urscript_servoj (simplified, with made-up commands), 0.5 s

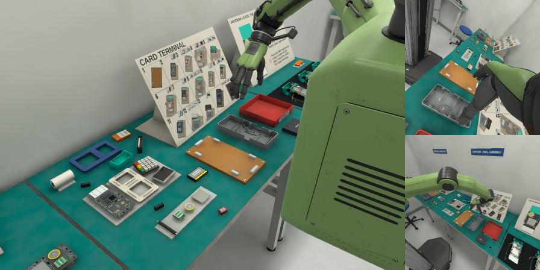R joints -59 122 61 74 48, 429 -492 996, 0 -1 -100, 9 100 -1, 96, tips 15 -12 123, 21 106 124, 4 106 125, -13 107 122. Torso joints 735. Base. Camera 59 341 1443, 45 -69 -57, -83 -55 0
servoj([-1.0238, 2.1313, 1.0625, 1.2868, 0.8293])
rq_move(0)
set_thumb([0.015, -0.012, 0.123])
set_index([0.021, 0.106, 0.124])
set_middle([0.004, 0.106, 0.125])
set_ring([-0.013, 0.107, 0.122])
set_torso([0.735])
set_base([0.000, 0.000, 0.0000])

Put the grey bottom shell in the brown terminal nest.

servoj([-1.0224, 2.1328, 1.0525, 1.3029, 0.8320])
set_torso([0.677])
set_base([0.000, 0.000, -0.0003])
